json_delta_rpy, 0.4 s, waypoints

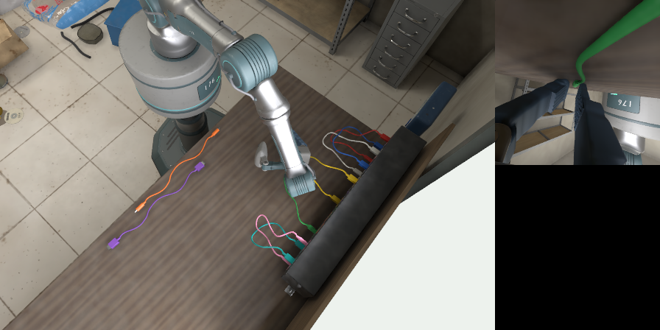R 499 -61 20, -54 71 -46, -82 -56 11, 16. Base. Camera 658 -609 1067, -18 34 -92, 87 50 1

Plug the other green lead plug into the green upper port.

{"arm": {"position": {"x": -0.4, "y": -0.3, "z": -4.6}, "rotation": {"roll": 0.0, "pitch": -0.1, "yaw": -0.1}, "grip": 0.08}, "base": {"forward": 0.2, "left": 0.8, "turn_left": 0.0}}
